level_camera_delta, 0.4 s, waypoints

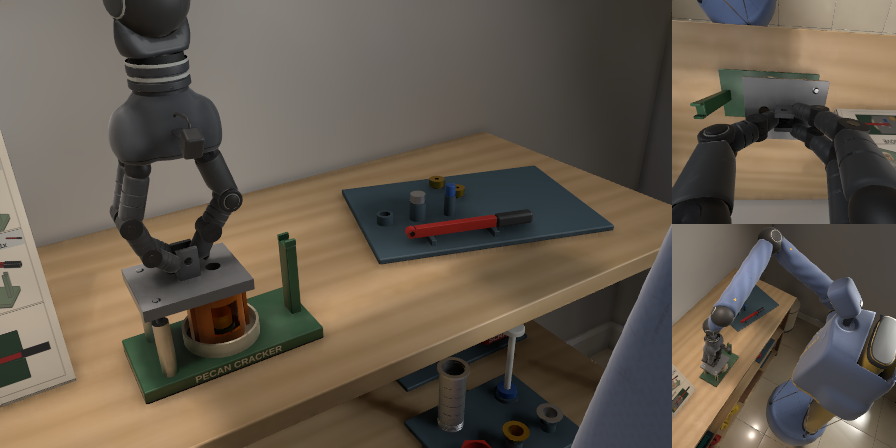R -184 334 604, -3 100 -2, -88 -3 -48, 15, tips 0 -19 176, 15 19 177, -15 19 177. Camera 481, -2 46 89, 100 4 0

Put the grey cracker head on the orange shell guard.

R500514500500500500485t500520491i500483493m500482492
